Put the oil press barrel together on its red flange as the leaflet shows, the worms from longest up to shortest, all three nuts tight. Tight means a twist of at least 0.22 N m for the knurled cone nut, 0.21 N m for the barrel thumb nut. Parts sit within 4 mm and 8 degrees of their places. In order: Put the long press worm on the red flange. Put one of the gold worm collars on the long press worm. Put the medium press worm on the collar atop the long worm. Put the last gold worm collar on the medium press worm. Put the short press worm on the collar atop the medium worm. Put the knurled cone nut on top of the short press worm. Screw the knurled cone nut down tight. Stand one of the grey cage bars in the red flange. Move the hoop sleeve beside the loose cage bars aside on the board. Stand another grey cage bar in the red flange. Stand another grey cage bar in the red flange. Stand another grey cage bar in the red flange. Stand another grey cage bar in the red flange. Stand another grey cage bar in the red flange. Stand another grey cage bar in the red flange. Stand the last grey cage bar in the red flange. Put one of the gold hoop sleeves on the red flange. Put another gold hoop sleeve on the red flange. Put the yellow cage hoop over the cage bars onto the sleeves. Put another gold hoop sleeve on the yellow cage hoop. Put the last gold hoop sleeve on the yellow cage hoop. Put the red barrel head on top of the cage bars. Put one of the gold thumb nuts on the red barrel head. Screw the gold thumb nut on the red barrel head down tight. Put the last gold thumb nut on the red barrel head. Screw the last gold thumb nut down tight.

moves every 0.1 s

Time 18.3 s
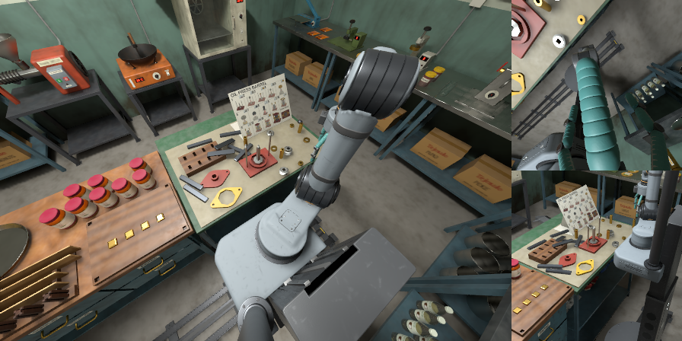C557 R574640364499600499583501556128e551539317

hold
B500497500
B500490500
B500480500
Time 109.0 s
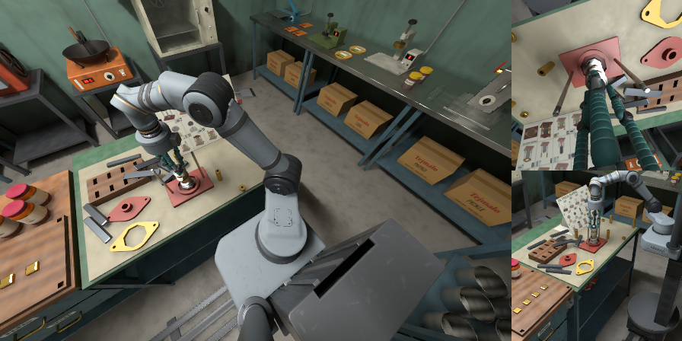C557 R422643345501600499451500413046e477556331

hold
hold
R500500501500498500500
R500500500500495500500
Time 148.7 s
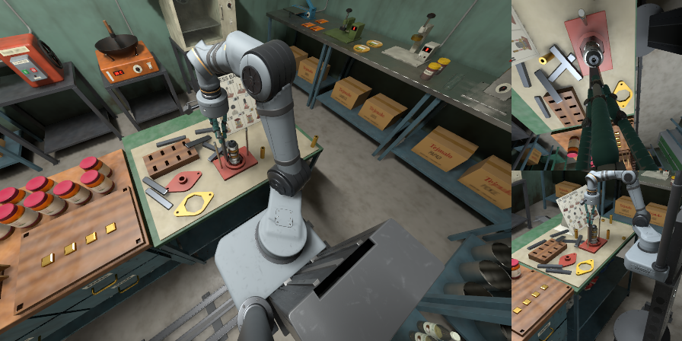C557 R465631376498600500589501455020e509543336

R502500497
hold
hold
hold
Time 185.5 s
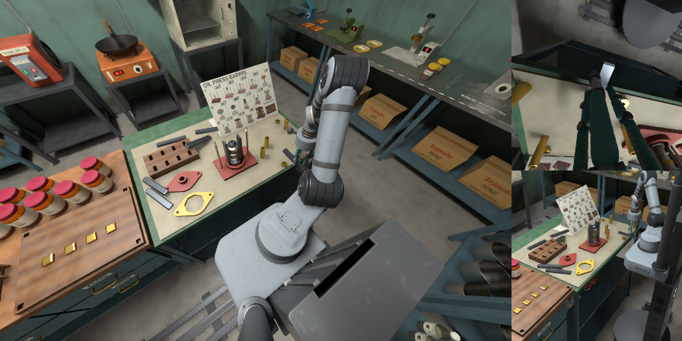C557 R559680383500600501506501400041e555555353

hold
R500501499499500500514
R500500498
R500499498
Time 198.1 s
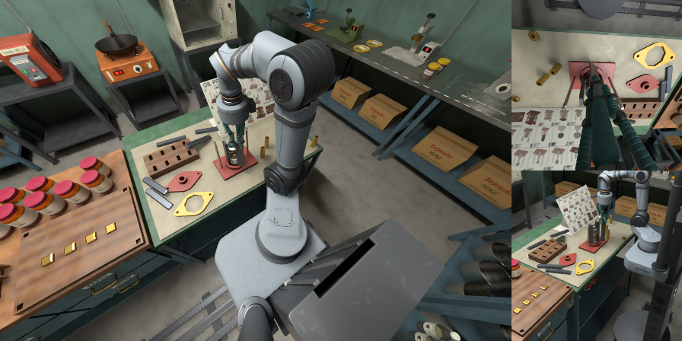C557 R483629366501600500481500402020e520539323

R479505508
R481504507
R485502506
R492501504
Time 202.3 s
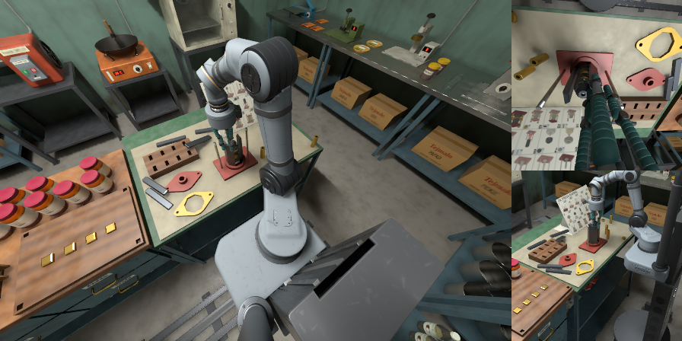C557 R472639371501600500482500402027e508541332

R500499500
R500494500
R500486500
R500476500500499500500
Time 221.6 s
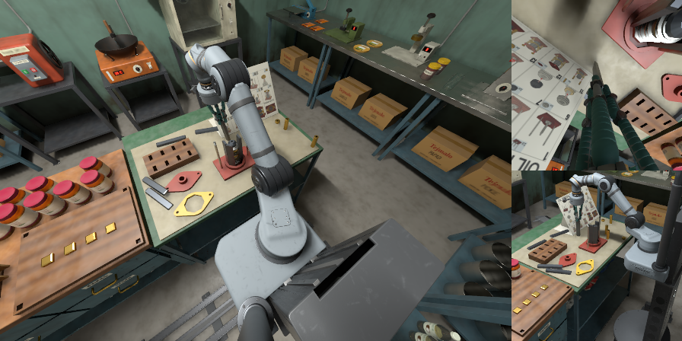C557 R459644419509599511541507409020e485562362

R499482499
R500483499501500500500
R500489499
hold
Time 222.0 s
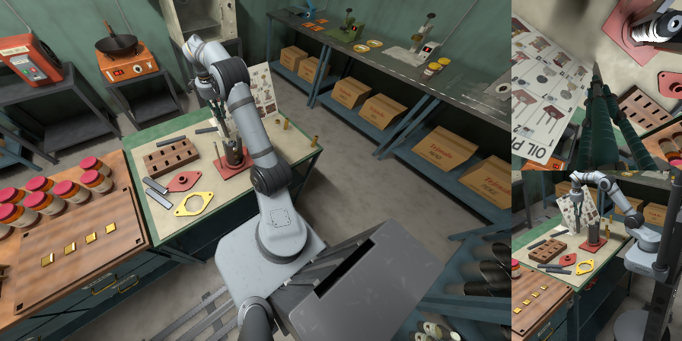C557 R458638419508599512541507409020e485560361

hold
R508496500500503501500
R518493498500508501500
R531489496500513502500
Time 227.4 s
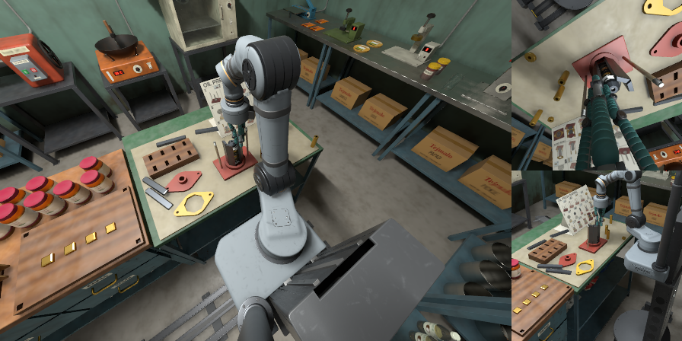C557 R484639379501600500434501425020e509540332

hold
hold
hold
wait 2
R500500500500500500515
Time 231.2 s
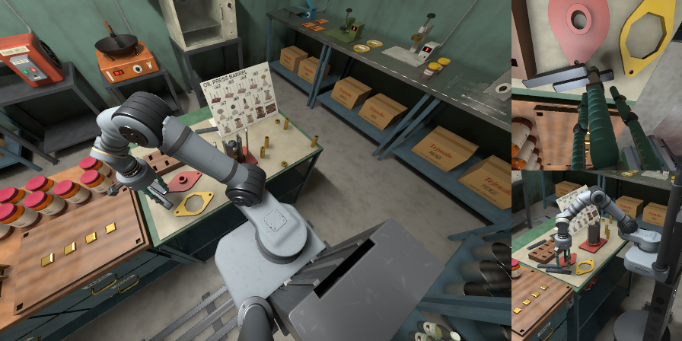C557 R399668326500600500600500496058e446559318

hold
R500500501
hold
hold
R497506497
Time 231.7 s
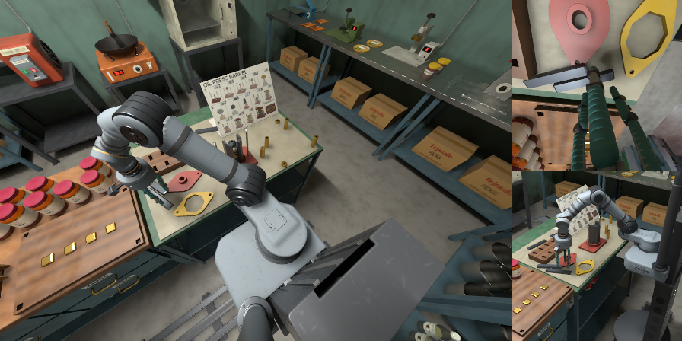C557 R399668327500600500600500496058e446559318

R494513494500499500500
R492516494
R493516495
R496514497
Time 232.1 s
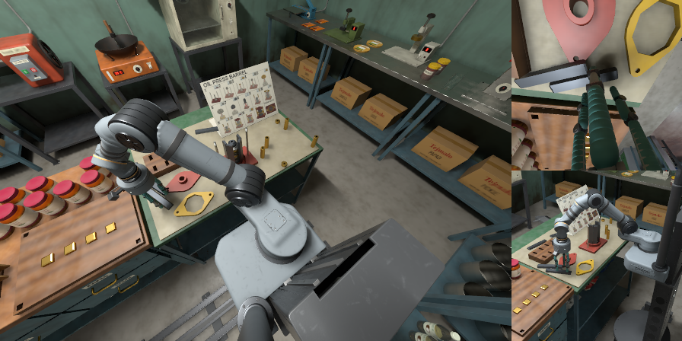C557 R396675324500600500600500497058e441563317

R498512498
R499511499e498508502
R500510499
R500506501
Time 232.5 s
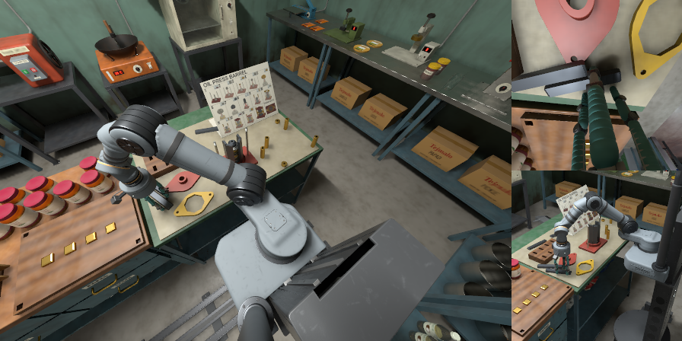C557 R395679324500600500600500497058e440566317

R500502500
hold
R500499500500500500482
hold
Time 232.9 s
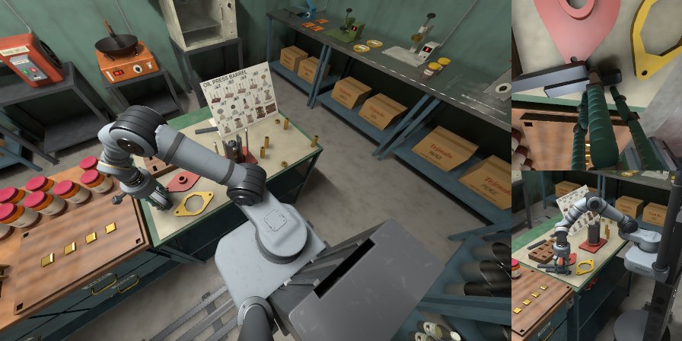C557 R395680324500600500600500496056e439567317

R500500500
hold
hold
hold
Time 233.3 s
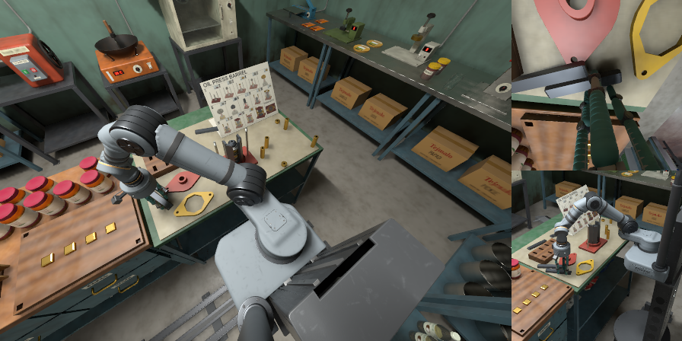C557 R395680324500600500600500496043e439567317

hold
hold
R500501492500502500500
R501501483500505500500
R502501473500508500500
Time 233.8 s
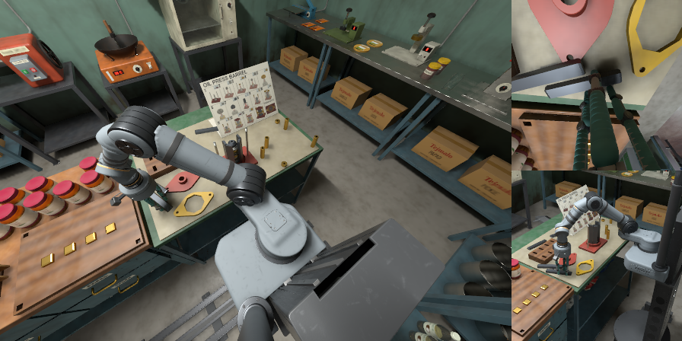C557 R395680321500600500600500493042e439566315

R503502469500509500500
R508502468500508499500
R514502469499506499500
R518502470499505500500
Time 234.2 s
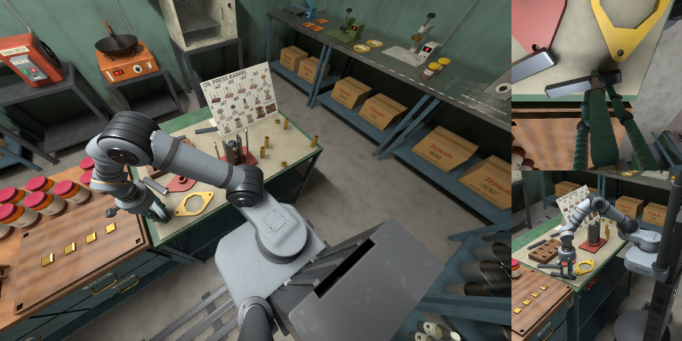C557 R398680310500600501598500482042e440563308

R520502472499504500500
R520502472499504499500
R520502472499504499500
R520502472499504499500
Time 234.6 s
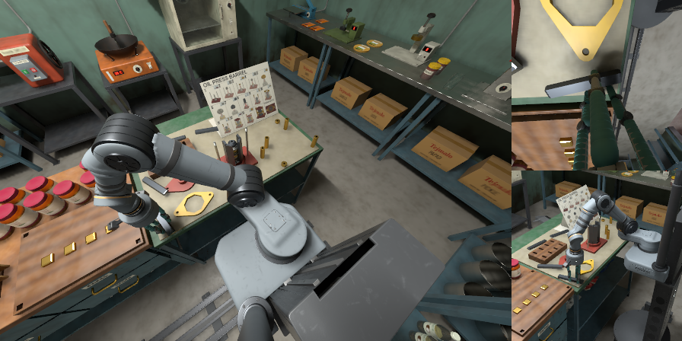C557 R407680297499600501597501475042e444559301

R520502474499504499500
R516502479499503499500
R511502485499502499500
R506502492
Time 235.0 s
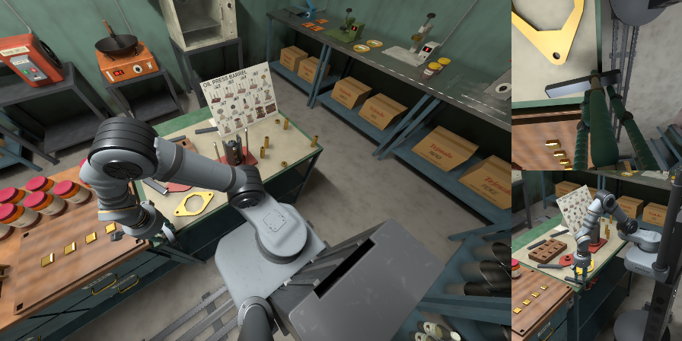C557 R413680289499600501596501471042e447557296

R503502496
hold
hold
R501502499500501499514
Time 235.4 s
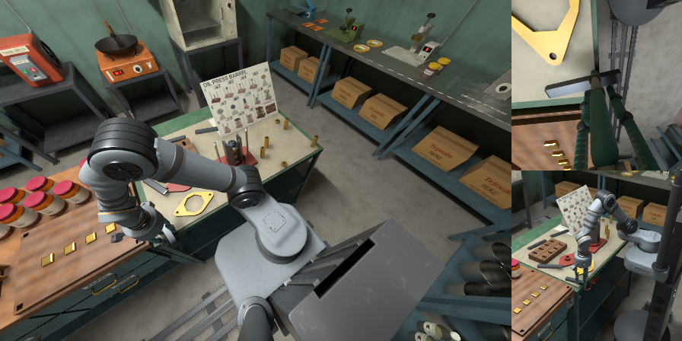C557 R414679288499600500596501471042e447557296

R501501500
R500500500
R500497501
R500492500
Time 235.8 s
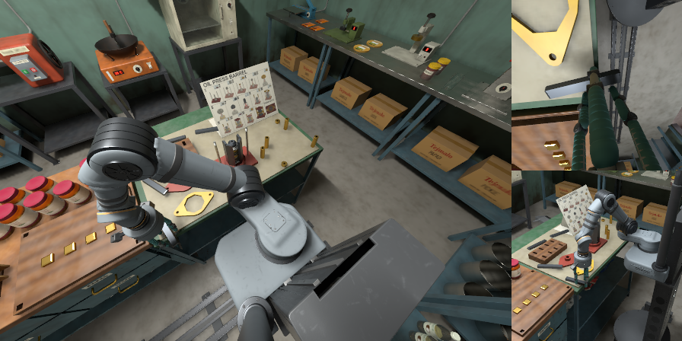C557 R414679288500600500595500470056e447557296

R501487499499500499500
R503482497499498499500
R506481494500493499495
R511490490500482500500
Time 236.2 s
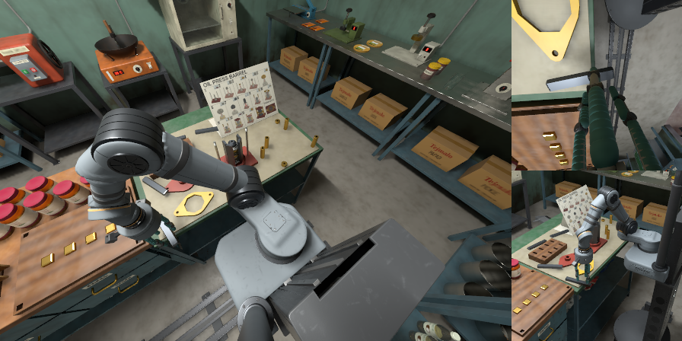C557 R416672286501600500598499478051e452553296

R514501488500472500495
R514506490500470499500
R511506491500474499500
R509506493500484500500
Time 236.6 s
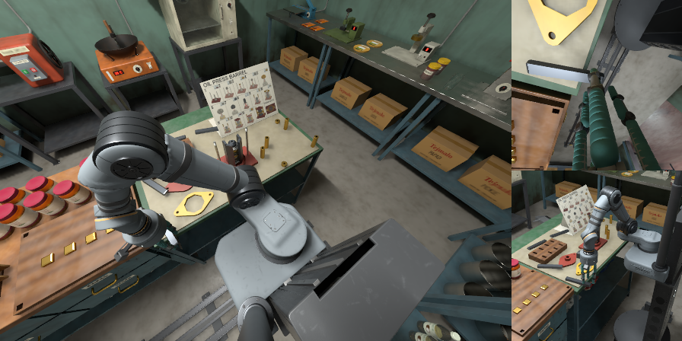C557 R421673282501600500599499515049e454552294

R507506495500493500500
R504504497
hold
hold
hold
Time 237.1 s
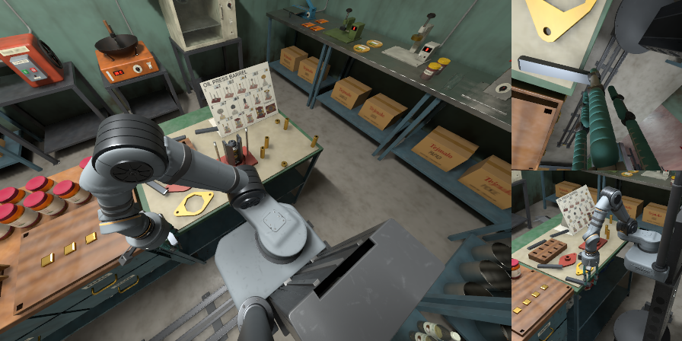C557 R423675281501600500598499521049e454552292

hold
R499506501500499501500
R499512502499498501500
R500515502
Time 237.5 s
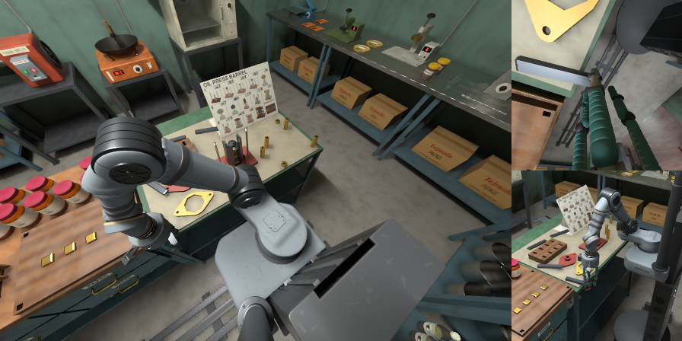C557 R423678281500600499597500523049e452554292

R500514501
R500512500
R500509500500500501500
R500507500
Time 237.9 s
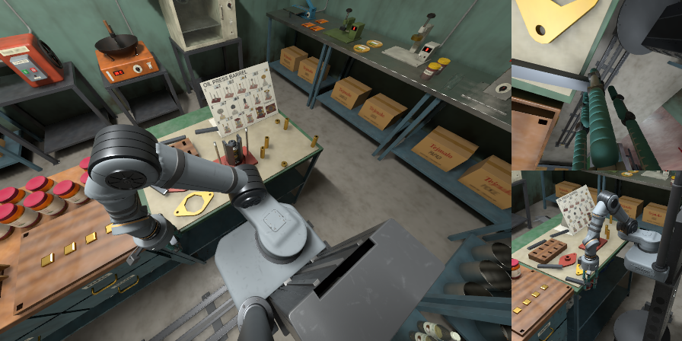C557 R422683281500600499597500523049e449557292

R500505500
R500502500
hold
R500500500500500500480
R500500500
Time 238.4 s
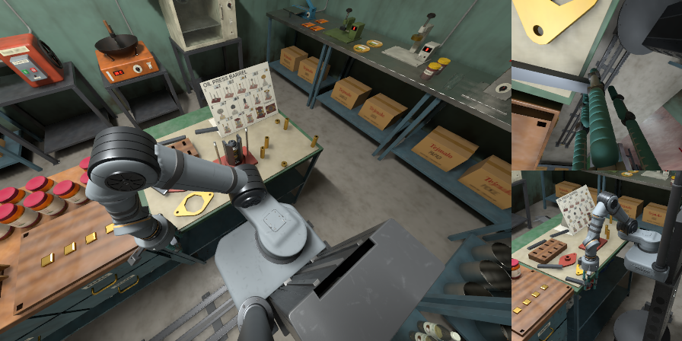C557 R422684281500600499597501523049e448558291

hold
hold
hold
hold
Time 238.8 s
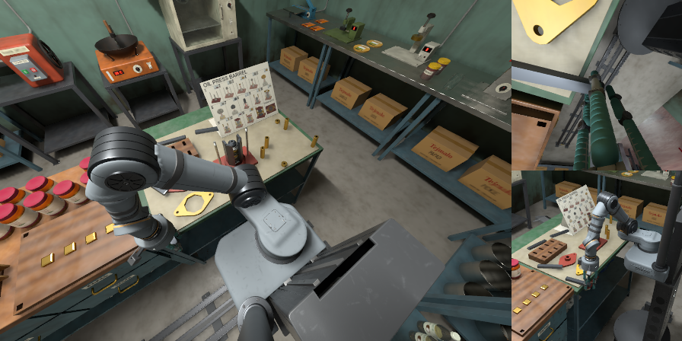C557 R423684281500600499597500523039e449558291

hold
hold
hold
hold
R500493500501500500500
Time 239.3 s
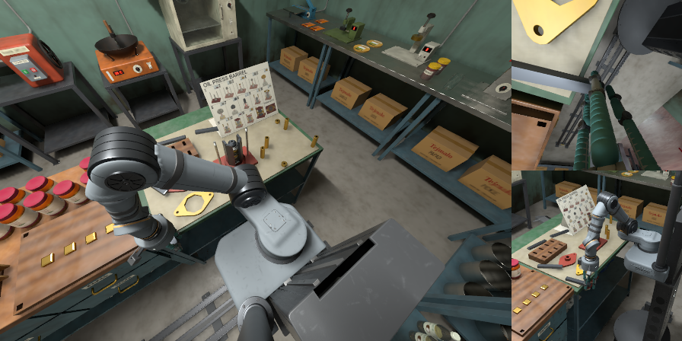C557 R423684281500600499597500523038e449558291

R500485501
R498475503501500500500
R496469505
R492467508501500501500
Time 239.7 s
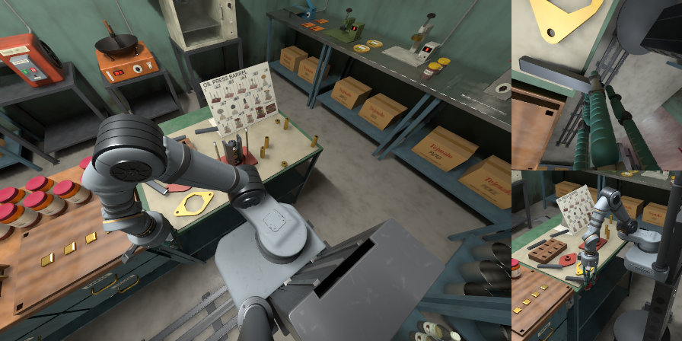C557 R422675283500600500597500523038e454552294

R490467511502500501504
R487468514
R485470517501500501505
R482473519501500501500
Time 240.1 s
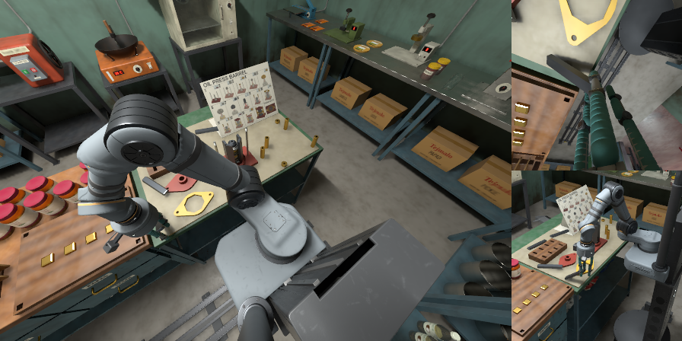C557 R416661288499600501597500523039e460547298

R481476521
R480481522502500501500
R480485522
R483490518
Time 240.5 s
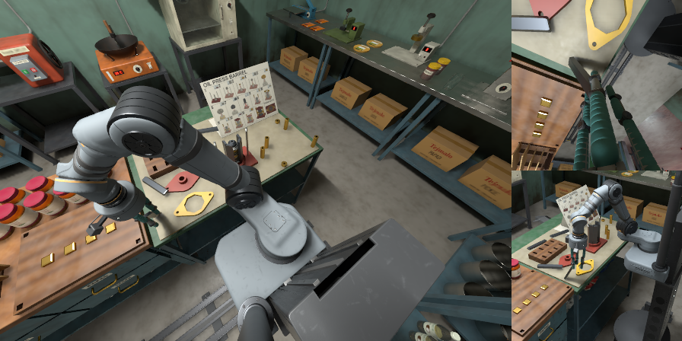C557 R408652297499600502597501523039e459547302

R488494512501500501500
R494498506
hold
hold
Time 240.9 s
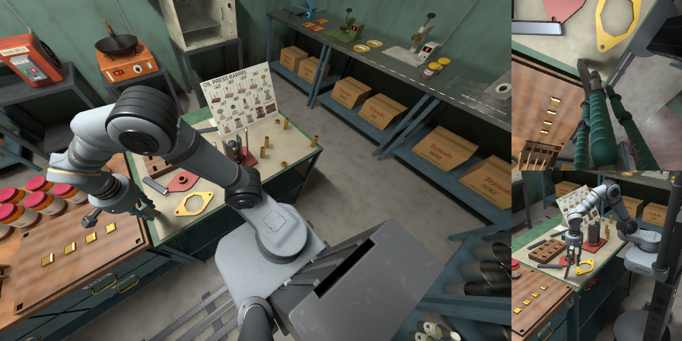C557 R405650301498600503597501523039e458548303

hold
hold
R500499500
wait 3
R500500500500500500515
R500500500500500500509
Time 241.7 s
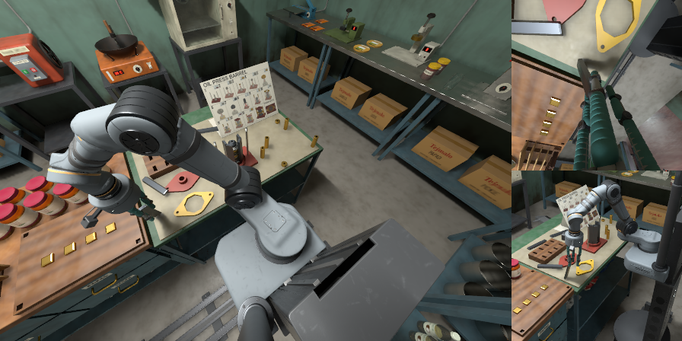C557 R405650300498600503597501523039e458548303

hold
hold
hold
hold
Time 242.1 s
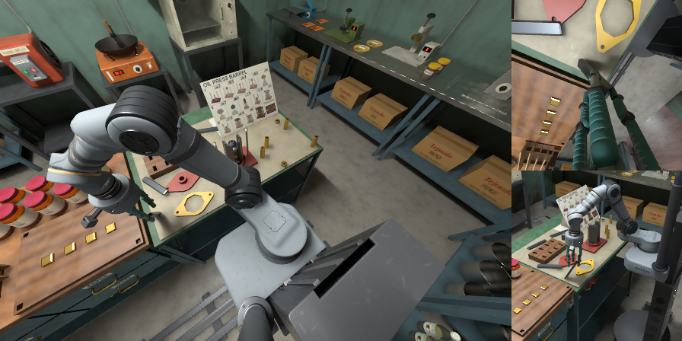C557 R405650300498600503597501523048e458548303

R494499506
R489499512500500500497
R486498516
R485496517500500501496
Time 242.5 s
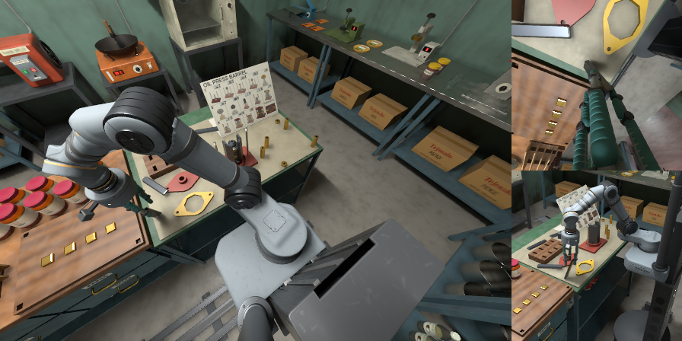C557 R400649305498600502597501523044e455549305

R486492515
R489488513
R491487510
R493490508
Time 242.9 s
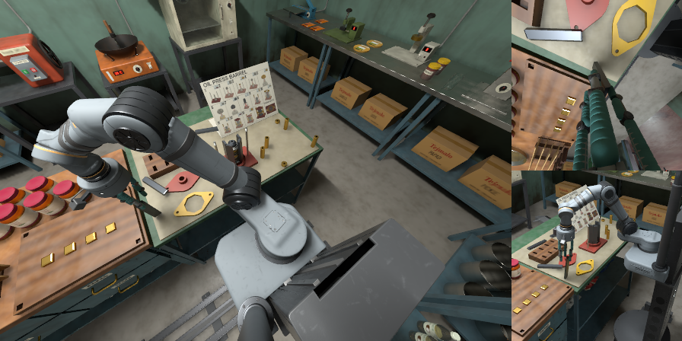C557 R395645310497600502597502523043e453550307

R494495506
R495499506
R498500503500505500500
R500500501500511500497
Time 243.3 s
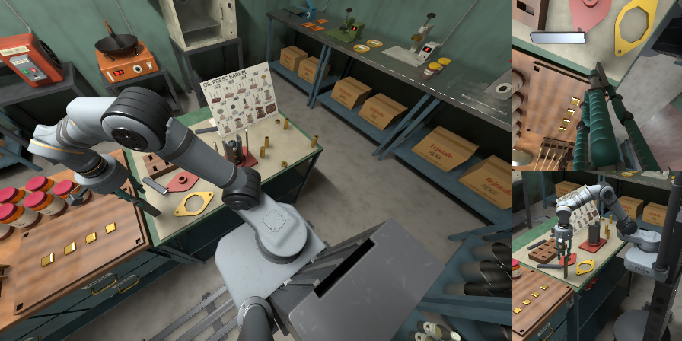C557 R394644312498600502598502520043e452551308

R502500501500518501500
R504500501499525501500
R505500501499530501500
R505500500499532501496
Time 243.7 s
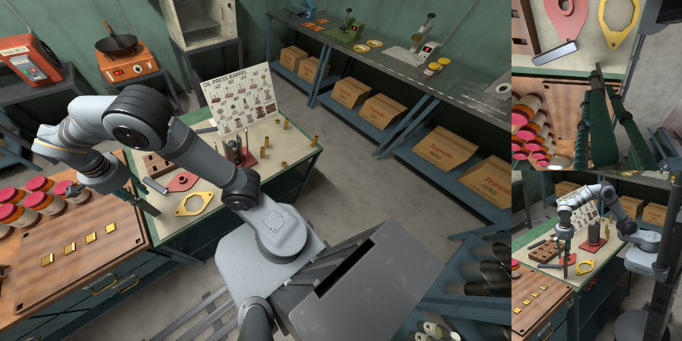C557 R396644313497600503598503479039e453550308

R505500498499533501500
R506500497499533501500
R504500497499529501500
R503500497499525501495
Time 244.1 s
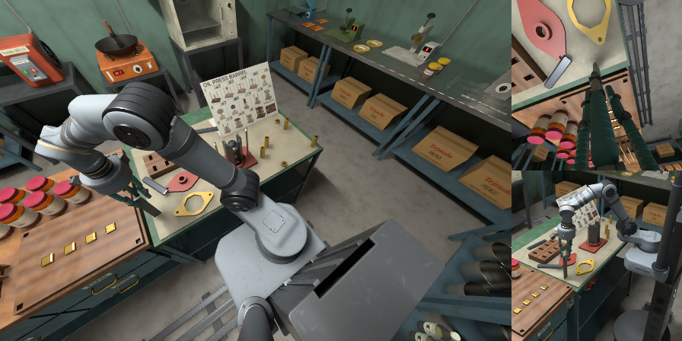C557 R397644312497600502578504438035e455548307

R502501496500517500500
R500500495500510500493
R498500494500505500500
R497500494500501500481
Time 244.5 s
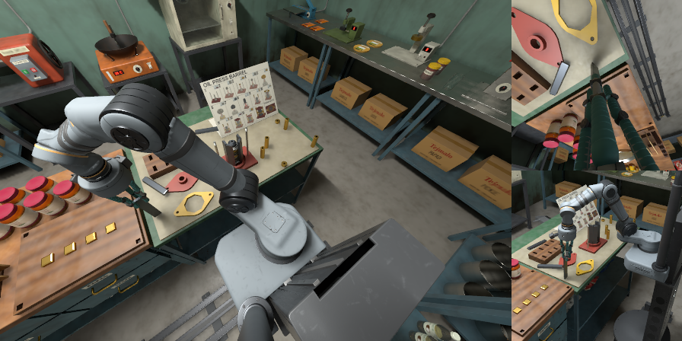C557 R398644310497600503569504427026e455548306

R498500496
hold
hold
hold
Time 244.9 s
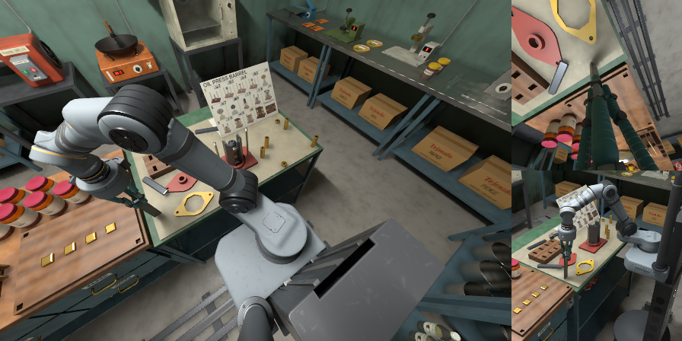C557 R397644309497600503569504428020e454548305

hold
hold
hold
R500493500
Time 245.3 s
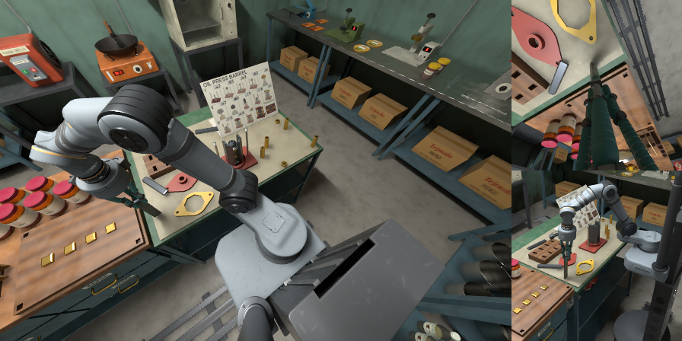C557 R397644309497600503569504428020e454548305

R500486500500501500500
R499483500
R500484499
R500490500
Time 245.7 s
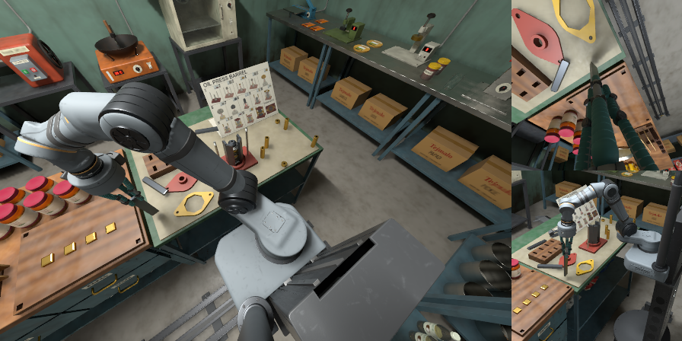C557 R397638309498600503568504427020e456547305

R500495500
hold
hold
R507498504
R516497510500501500500
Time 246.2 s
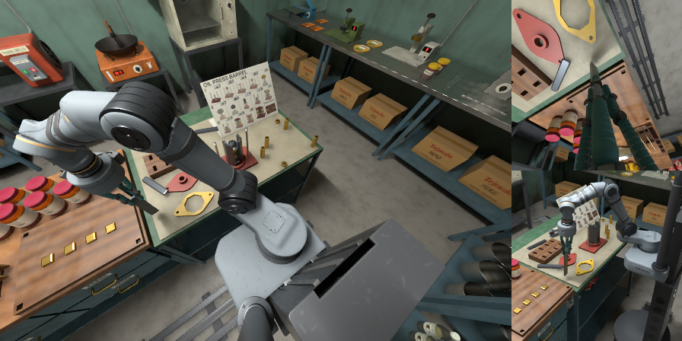C557 R398637309498600503568504427020e457547305

R527495518499502500500
R535494524499502499500
R541494527499502499500
R544493529499503499500
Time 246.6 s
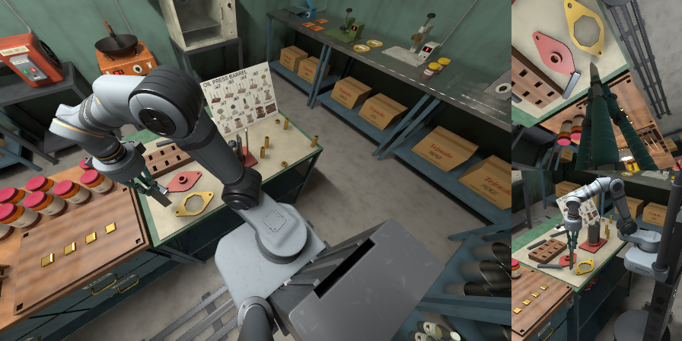C557 R412636319497600502566503425020e470542310

R546493530500503499500
R546493530500503499500
R545493529500503499500
R545493530499503499500e536497511
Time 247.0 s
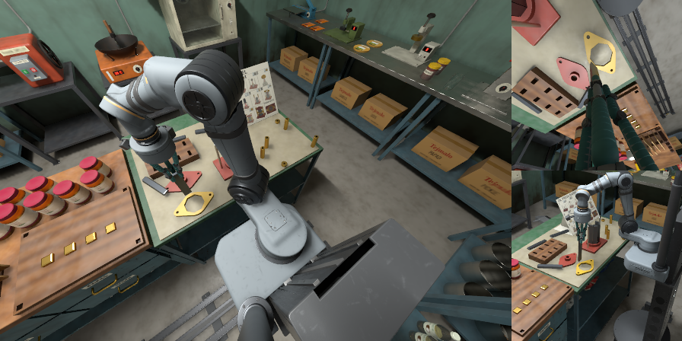C557 R429633330497600501563502423020e487539314

R546493530499503499500
R546493530499503499500
R545493530500503499500
R545493529
